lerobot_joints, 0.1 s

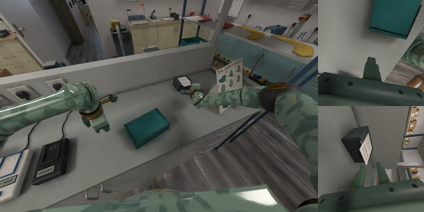R joints 83 32 -124 72 4 -59 50, 699 -284 112, 96 -13 -25, 27 7 96, 30. L joints 70 51 -74 124 113 -117 49, 382 209 149, 4 1 -100, -86 -50 -4, 0. Torso joints 399. Base. Head -5 49. Camera 124 -6 574, 66 -6 -75, -8 -100 0
{"right_j1.pos": 83.5, "right_j2.pos": 31.5, "right_j3.pos": -123.8, "right_j4.pos": 72.4, "right_j5.pos": 3.5, "right_j6.pos": -59.5, "right_j7.pos": 50.3, "right_grip.pos": 27, "left_j1.pos": 69.7, "left_j2.pos": 51.1, "left_j3.pos": -73.8, "left_j4.pos": 123.9, "left_j5.pos": 112.6, "left_j6.pos": -117.3, "left_j7.pos": 49.3, "left_grip.pos": 0, "t1.pos": 399.5, "forward.pos": 0.0, "left.pos": 0.0, "turn_left.pos": 0.0, "pan.pos": -4.8, "tilt.pos": 48.7}

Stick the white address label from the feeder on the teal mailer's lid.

{"right_j1.pos": 82.8, "right_j2.pos": 30.7, "right_j3.pos": -123.8, "right_j4.pos": 70.5, "right_j5.pos": 2.9, "right_j6.pos": -58.5, "right_j7.pos": 50.7, "right_grip.pos": 27, "left_j1.pos": 69.7, "left_j2.pos": 51.1, "left_j3.pos": -73.8, "left_j4.pos": 123.8, "left_j5.pos": 112.6, "left_j6.pos": -117.3, "left_j7.pos": 49.3, "left_grip.pos": 0, "t1.pos": 399.5, "forward.pos": 0.0, "left.pos": 0.0, "turn_left.pos": 0.0, "pan.pos": -4.6, "tilt.pos": 48.7}
